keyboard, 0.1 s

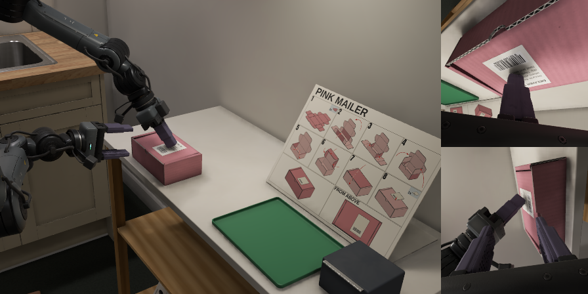R -235 600 1195, 79 21 57, -17 98 -12, 60. L -122 640 1273, 52 85 -9, 17 0 99, 0. Base. Camera 726, 1 46 89, 100 -3 0

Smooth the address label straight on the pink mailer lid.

L> r1
